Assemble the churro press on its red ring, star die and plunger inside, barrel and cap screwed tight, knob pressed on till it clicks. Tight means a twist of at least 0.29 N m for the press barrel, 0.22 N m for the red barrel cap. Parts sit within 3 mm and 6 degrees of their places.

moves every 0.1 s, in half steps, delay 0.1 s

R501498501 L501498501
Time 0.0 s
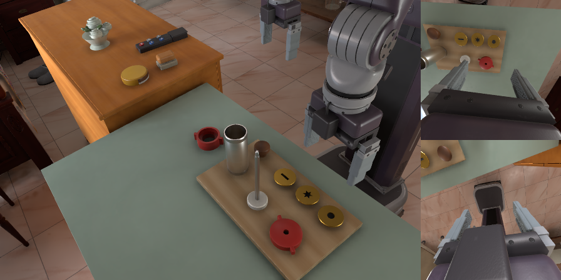C545 R531612441500600500451500587094e548491463 L539611343500600500548500412094e576503375

B502496500
B508486500
R499500504 B515474500
B521462500
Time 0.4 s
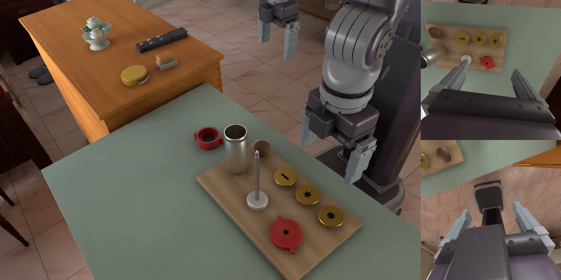C545 R529612443499600500451499587094e546491465 L537611345500600501548501412094e574503377

B526453500
B529448500
B529448500
B527452500
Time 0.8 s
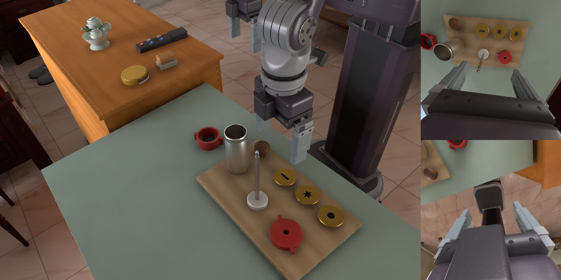C545 R508613456500600500451500587094e528491476 L516610358501600500548500412094e556503388

B523459500
B517470500
B510483500
hold
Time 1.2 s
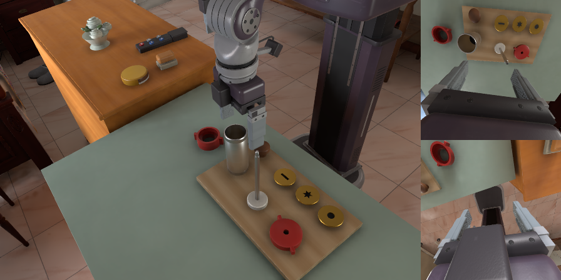C545 R492613466500600499451501587094e512491486 L501610368501600500548500412094e539503399

hold
hold
hold
hold
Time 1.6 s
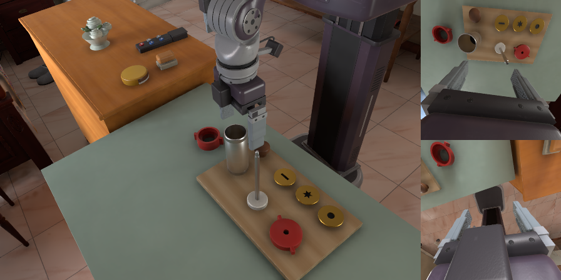C545 R493612465499600500451500587094e510491487 L502610367500600500548500412094e538503399

hold
hold
hold
hold
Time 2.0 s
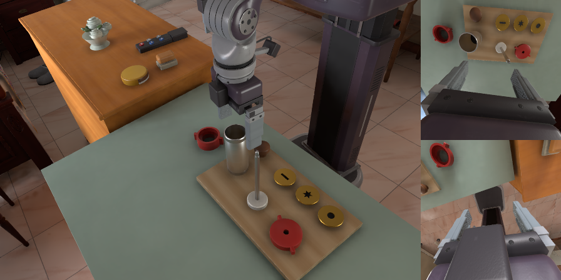C545 R492613465500600500451500587094e510491487 L501611367500600500548500412094e537503399

R491502494494498506500 L517498500500492500500
R479508485487496510500 L534500497500480500493
R461514471478494517500 L555506492500466500500
R446520458469492526500 L572516489500456500491
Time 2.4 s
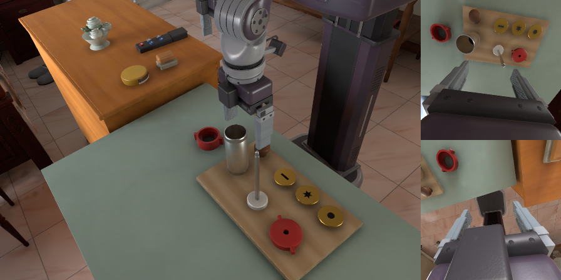C545 R490614462495600494450503586094e509492487 L506611366500600500556500417087e539502399

R431524447464490535500 L580532489500446500500
R421528440460488539500 L580550489500440500496
R413530438460488542500 L572570489500436500500
R408532439463486544500 L562586490499436499497
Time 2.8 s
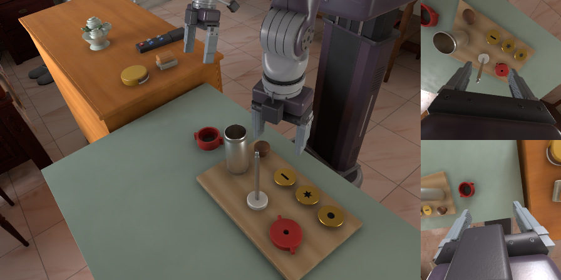C545 R474620451473591468441511580094e504499485 L522619363499600501584501446079e545503393

R411534442465484544500 L555598495499436499500
R418536443470478540500 L551600496499438499497
R438536446476458533500 L545592496499444499500
R460536447485436524500 L538580495499452501500
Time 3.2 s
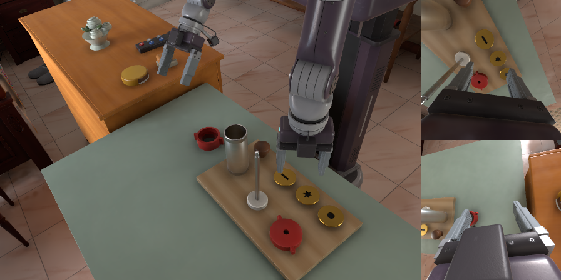C545 R456627438457571444427509568094e494517481 L533640361500600501599500489073e547516384

R485536452492414517500 L528560497499464501500
R505536463495398511500 L520538500497476500500
R525534485499390507500 L509516503497488500500
R535530506499390504500 L503504503
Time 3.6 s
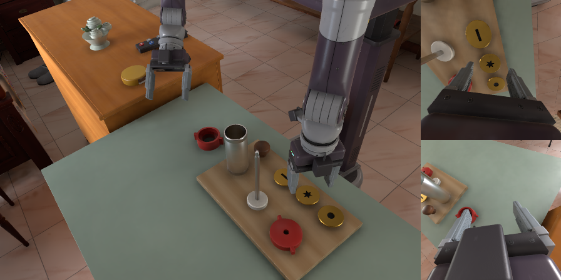C545 R454635427493564423401501510094e480532485 L538652361500600500599500513073e549527378

R541524523500398503500
R542520532500410500500
R532512531500432500500
R522506524501454499500
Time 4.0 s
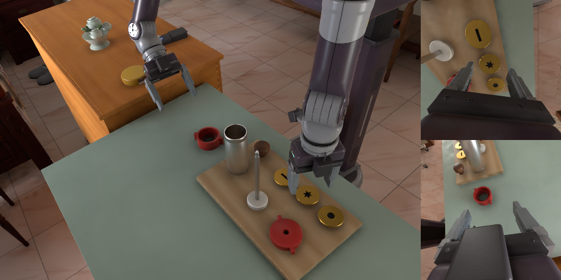C545 R462640431543564436417500444094e472545488 L538652361500600500599500514073e549528378

R512502514501476499500
R506500506500492500500
hold
hold
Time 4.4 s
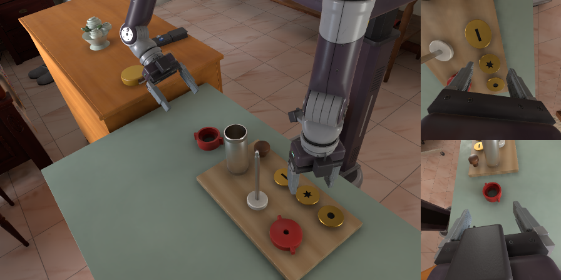C545 R464641433552564444427500432094e472550488 L538652361500600500599500514073e549528378

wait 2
R501498504 L500496503
hold
R501496504
hold
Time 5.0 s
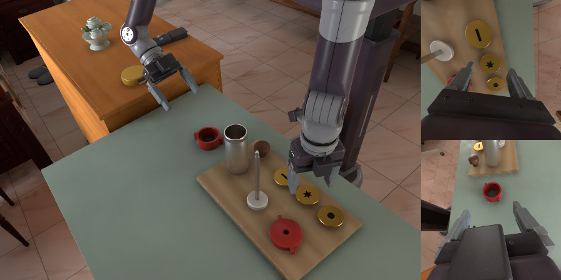C545 R464641434552564444426500432094e472550488 L538652361500600500599500514073e549528378

hold
hold
L499514501
L497532500
L497540500
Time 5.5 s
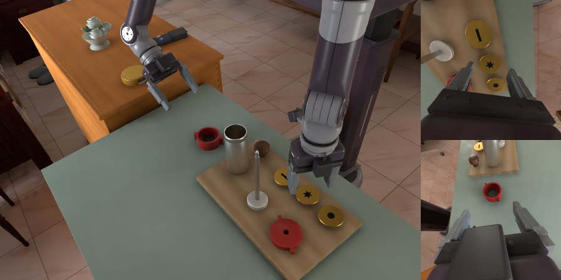C545 R464641434552564444426500432094e472550488 L538653361500600500599500514073e549529378

L499536501500500500500
L500522503
hold
L501498501
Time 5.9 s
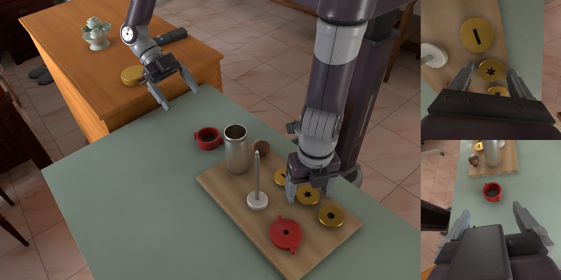C545 R464641434552564444426500432094e472550488 L537661360500600500599500514073e548536377

L501498501500500500470
hold
hold
hold
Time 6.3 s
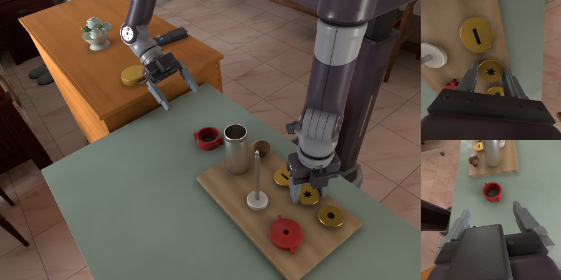C545 R464641434552564444426500432094e472550488 L537661360500600500599500514053e548536377

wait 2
L501478501
L500458506
L495446526
L487444554
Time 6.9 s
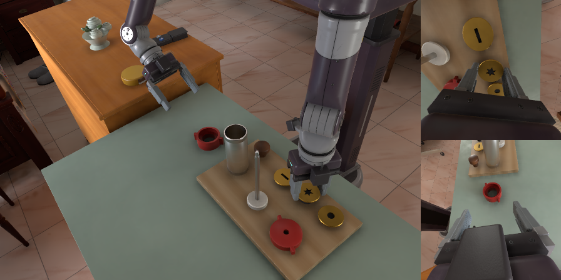C545 R464641434552564444426500432094e472550488 L537657360500600500599500514053e548532377

L477456589500498500500
L469474618
L462486625
L457488620501498499500
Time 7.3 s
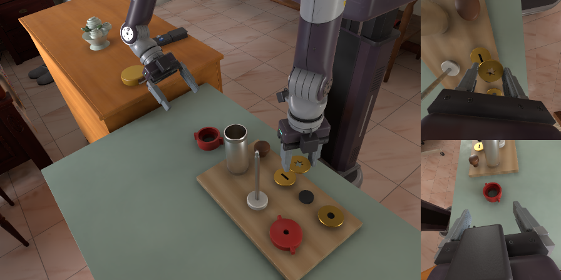C545 R464641434552564444427500432094e472550488 L533648377500600500599500515053e541522387

L445492606
L429496590501498501500
L415502574
L399506558501498501500
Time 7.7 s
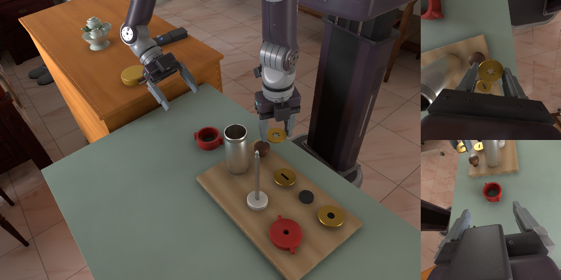C545 R464641434552564444426500432094e472550488 L523647400501600499599500516053e528520403

L383512540
L373516528
L379516522499498501500
L393516522
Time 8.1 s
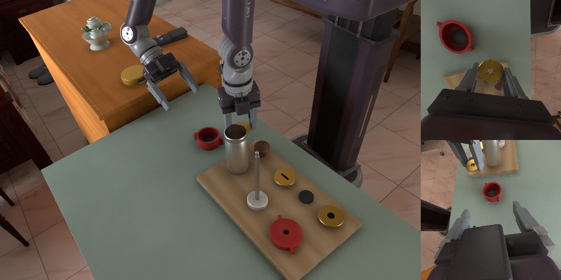C545 R464641434552564444426500432094e472550488 L500650409501600500599499517053e517525416

L418512515
L445508511
L473506505
L492506500
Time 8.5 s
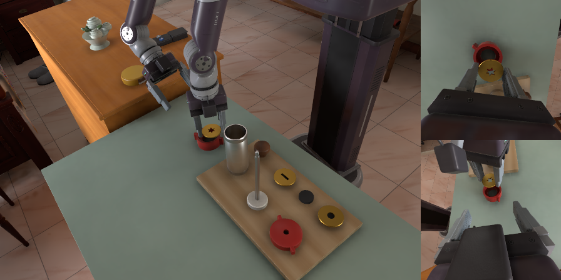C545 R464641434552564444426500432094e472550488 L482653413501600500598499518053e512533421

L500506500
L501506501
hold
hold
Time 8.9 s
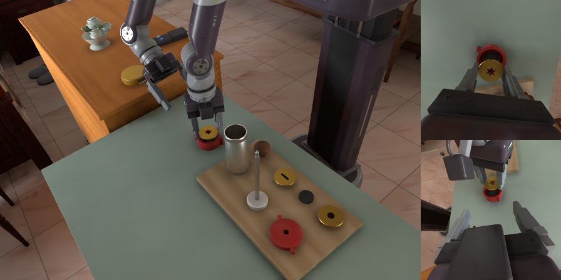C545 R464641434552564444426500432094e472550488 L481655413500600500598500518053e511535421

L503498500
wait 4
L503498500
hold
hold
hold
L501500501
L500500506
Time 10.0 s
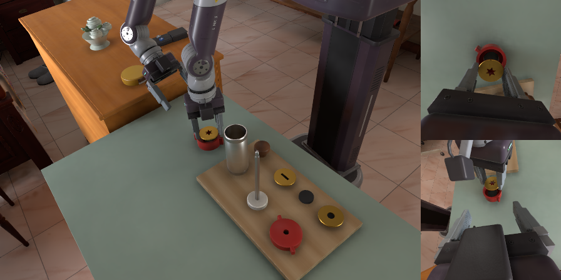C545 R464641434552564444426500432094e472550488 L481655413500600500598500518053e511535421

L499502510501500501500
L499502513
L499504510
L499506507
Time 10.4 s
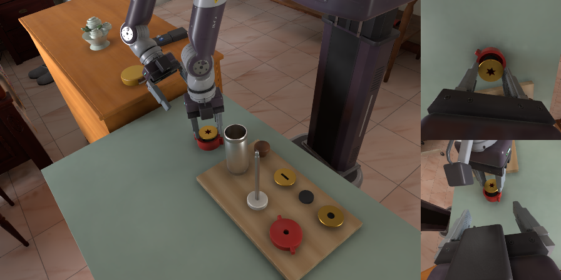C545 R464641434552564444426500432094e472550488 L480656415500600500598500518053e511536422

L500508506
L500506506
L500506503
L501504501
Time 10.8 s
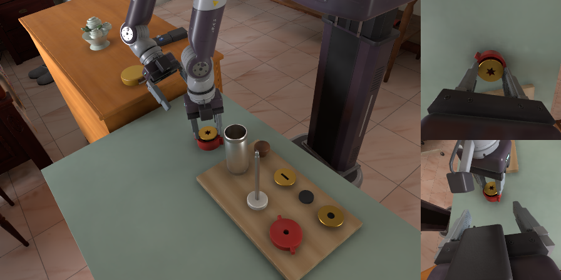C545 R464641434552564444426500432094e472550488 L480658416500600500598500518053e511538423

L501504501
L501504501
hold
L503502500
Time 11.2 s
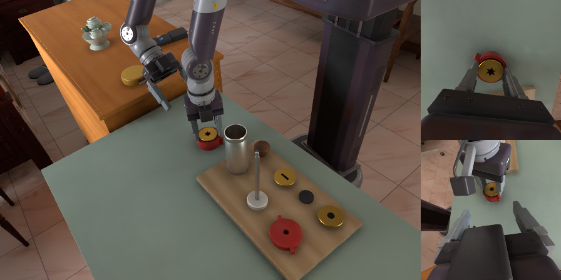C545 R464641434552564444426500432094e472550488 L480659416500600500598500518053e510539423

L503504500
L501498501
hold
hold
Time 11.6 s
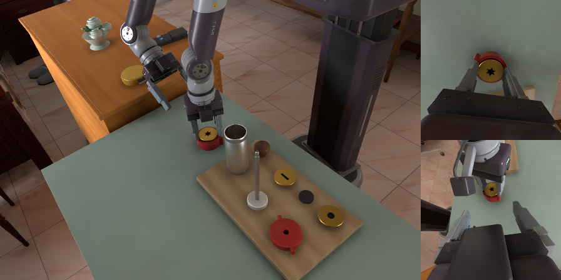C545 R464641434552564444426500432094e472550488 L480659416500600500598500518053e510539423

hold
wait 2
L501498499500500500510
hold
hold
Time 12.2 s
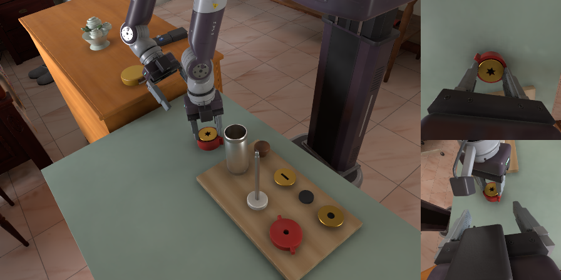C545 R464641434552564444426500432094e472550488 L480659416500600500598500518063e510539423

hold
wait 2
L503484500
R504500499 L503466497500496500503
R511508491 L504444487500486500500
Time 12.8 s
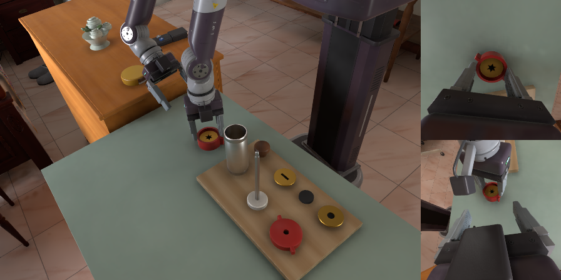C545 R464641434552564444426500432094e472550488 L480658416500600500598500518063e511538423

R519518480 L505426474500476500505
R529532467 L506412456500460500500
R536542457 L508408440500444500505
R536544457 L516412435501438499500
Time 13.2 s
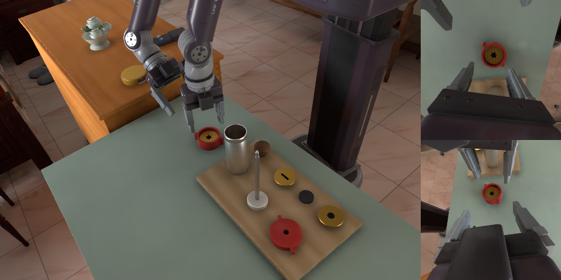C545 R467645430552564444427500432094e473553485 L480644410499600500594501534071e514526420

R533538463 L526420436501436499503
R531532471 L540434439500436497500
R528530474 L553450443500438497500
R526530473 L564468451500444497500
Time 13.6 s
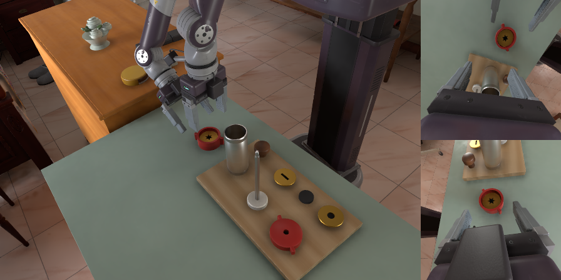C545 R474653422552564444427500432094e478562480 L485627397499600500569500572079e522513413

R526530473 L564482459499452499500
R525526477 L553492471499464499500
R520522483500500500482 L539496482500476500500
R511512491 L521498493
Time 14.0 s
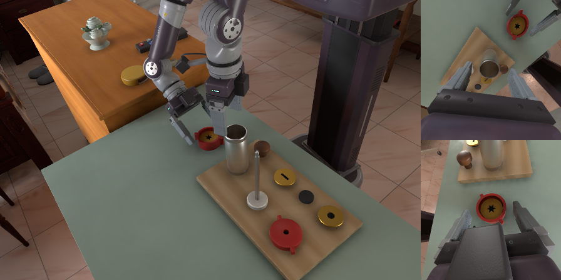C545 R479660416552564444427500432094e482569477 L497623388499600500540500592079e530507408

hold
R501498501499502501500 L501498501500500497500
R501498501499502501491
hold
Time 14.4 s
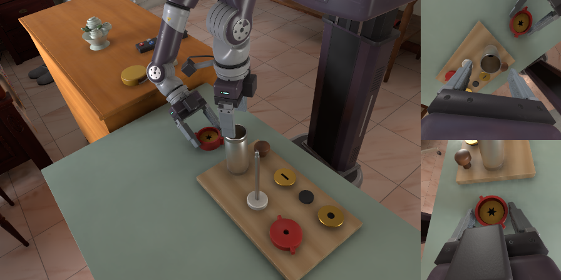C545 R481662414552564444427500432076e483571476 L499623387500600500536500593079e531506406

R501496501500500500490
hold
hold
hold
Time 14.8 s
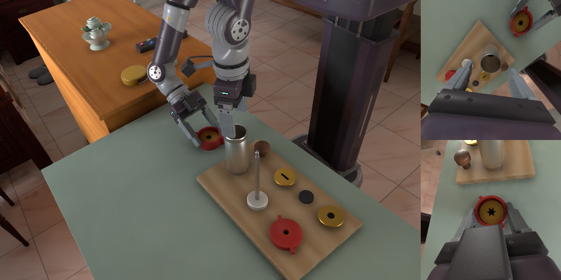C545 R481662414552564444426500432067e483571476 L499623387500600501536499593079e531506406

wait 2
L501514501
L501530501
L501544501499500501500
L501550501
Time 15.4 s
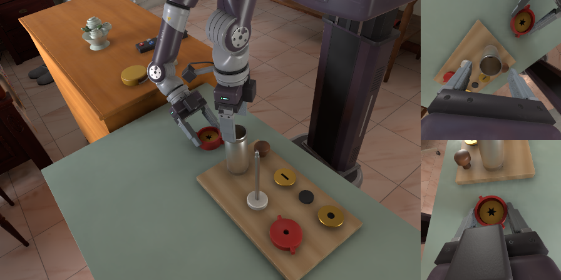C545 R481662414552564444426500432067e483571476 L499627387500600501536499593079e529509406

L501544501
L503534503
L501518501
L501506501
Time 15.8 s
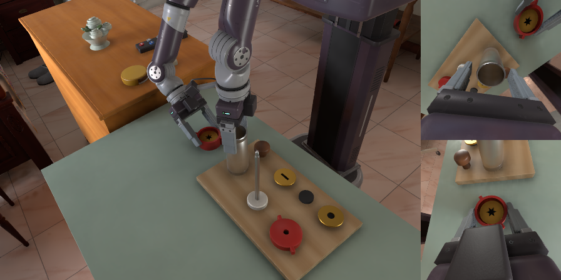C545 R481662414552564444426500432067e483571476 L499636387500600500536500593079e527516404

hold
hold
L500498503500500500465
hold
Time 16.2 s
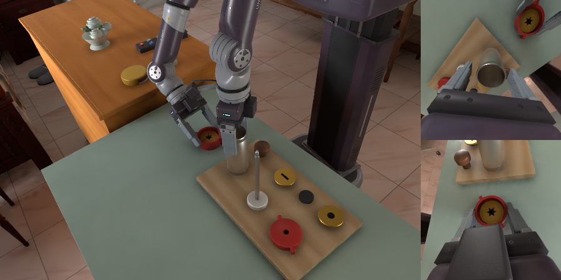C545 R481662414552564444426500432067e483571476 L499636386500600500536500593079e526517403

hold
hold
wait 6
L501482504
L500464506
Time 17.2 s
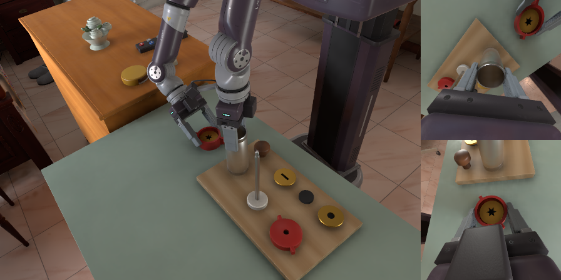C545 R481662414552564444426500432067e483571476 L499636387500600500536500593054e526517404

L495450514500494500500
L486446529500488500500
L471460561500476500500
R500498503 L458480587500464500500
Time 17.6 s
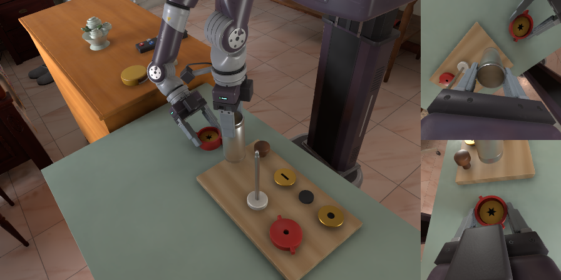C545 R481662414552564444426500432067e483571476 L497627391499600500530500596054e528510407

L455494593500462500500
L459498583500466500500
L470498563503474500500
L482498541501484501500
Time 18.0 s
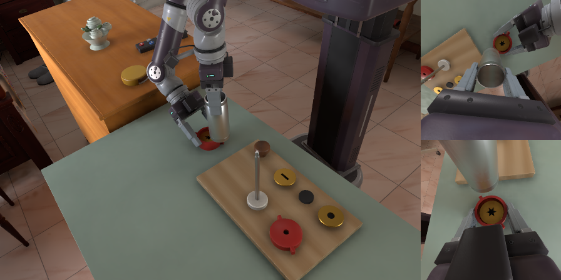C545 R480662414552564444426500432067e483571476 L488626409500600499504501600054e523508419

L492502520501492501500
L499504507
L501506501
L503506500
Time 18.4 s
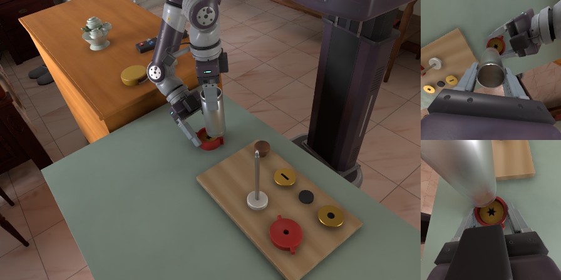C545 R480662414552564444426500432067e483571476 L486626412500600500499500600054e521509423

hold
L501498501
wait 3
L497498503
L494498506
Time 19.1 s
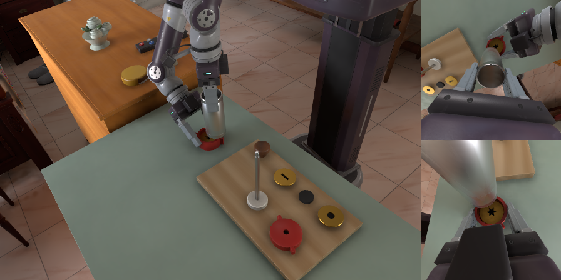C545 R480662414552564444426500432067e483571476 L486627412500600500499500600054e521510422

L492500509
L490500507
L490500507
L493500507
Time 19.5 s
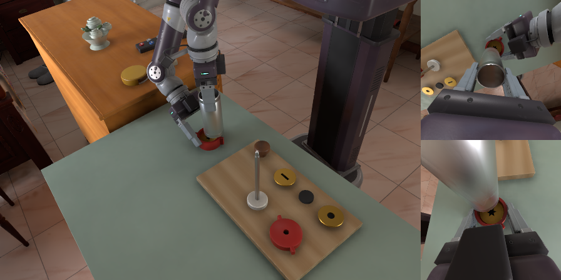C545 R480662414552564444426500432067e483571476 L484628413500600500499500600054e520511423

L493502507
L493502507
L493502507
L494504506
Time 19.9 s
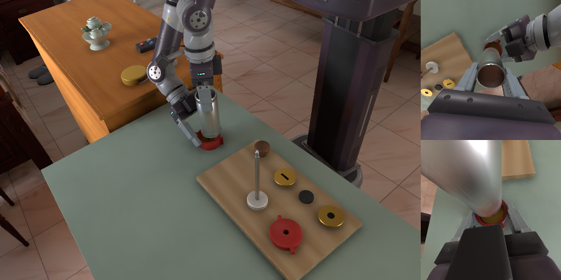C545 R480662414552564444426500432067e483571476 L483629415500600500499500600054e519512424

L496506504
L496506504
L496506504
L497508503
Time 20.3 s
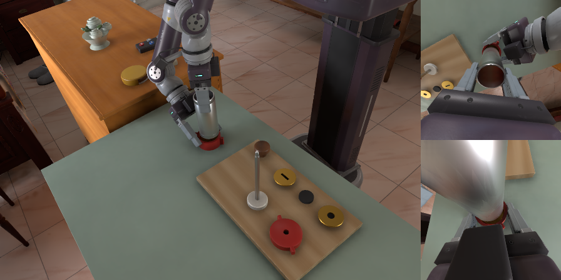C545 R480662414552564444426500432067e483571476 L481630415500600500499500600054e518514425

L500508503
L500506503
L501502501
L501500501
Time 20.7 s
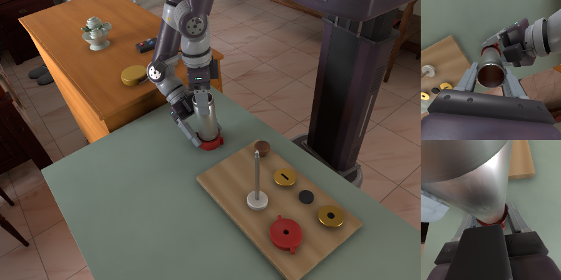C545 R480662414552564444426500432067e483571476 L480633416500600500499500600054e517516425

L501500501
L501502501
L501502501
L501502501
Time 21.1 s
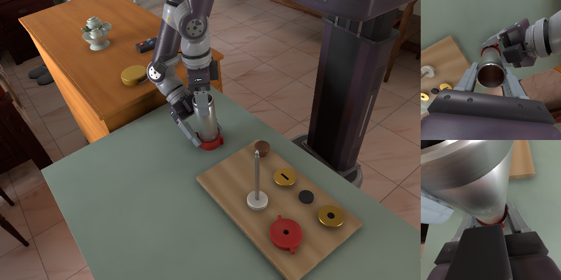C545 R480662414552564444426500432067e483571476 L480633416500600500499500600054e517517425

L501502501
L501498501
hold
hold
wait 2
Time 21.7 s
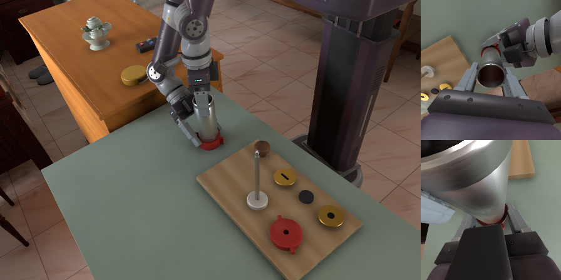C545 R480662414552564444426500432067e483571476 L480634416500600500499500600054e516517425

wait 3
L501498501499504501500
L501500501499538501500
L501500501500582500500
L501500501500606500500
L501500501500612500500
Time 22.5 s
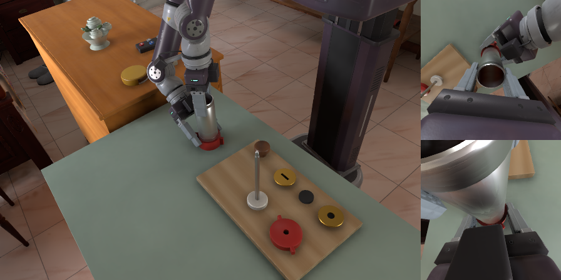C545 R480662414552564443426500433067e483571476 L480634416500600500527500596054e516517425

L501498501499614501500
L501498501500614500500
L501500501499614499500
L503500500500614500500
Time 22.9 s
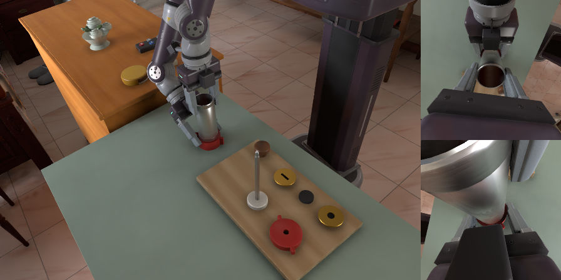C545 R480662414552564443426500432067e483571476 L480634416500600500589500545054e517517425

L503498500499614501500
L503498500499614501500
L501500501499614499500
L501500501499614499500
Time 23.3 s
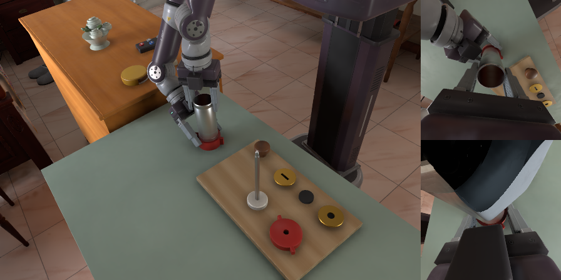C545 R480662414551564443426499432067e483571476 L480634416500600500593500464054e517517425

L503500503497614500500
L504500501499614501500
L503500500500614500500
L503500500500614500500
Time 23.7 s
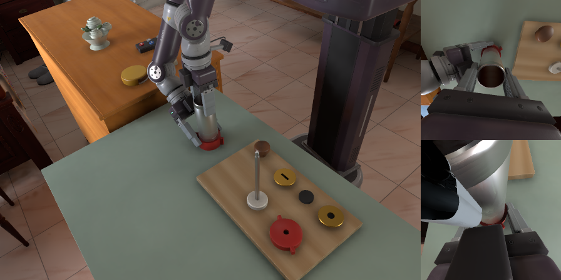C545 R480662414551564443426499432067e483571476 L480634416500600500536500407054e517517425

L501500501499614499500
L501500501497614500500
L503500500499614501500
L503498500500614500500
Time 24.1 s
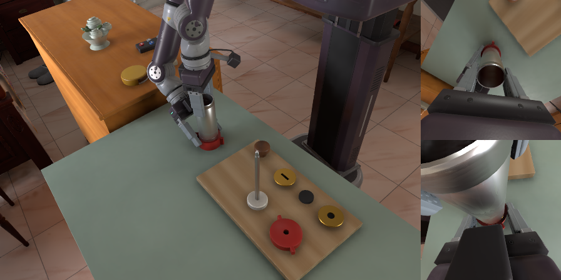C545 R480662414552564443426500432067e483571476 L480634416500600500455500411054e517518425

L503500500500614500500
L503500500499614501500
L503500500499612501500
L501498501497612500500
